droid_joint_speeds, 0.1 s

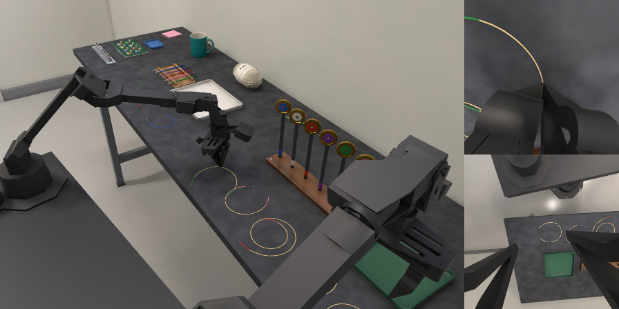R joints -2 -18 91 3 110 -4, 301 -466 1152, -3 5 -100, -5 100 5, 66. L joints 33 45 55 4 74 -29, 529 143 873, 5 -12 -99, 88 48 -1, 0. Camera -72 -607 1622, 52 61 -60, 76 -65 0

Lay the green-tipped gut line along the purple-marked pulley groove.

[0.00, 0.00, 0.00, 0.00, 0.00, 0.00, 0.00, 0.00, 0.00, -0.02, 0.01, 0.01, 0.00, 1.00]
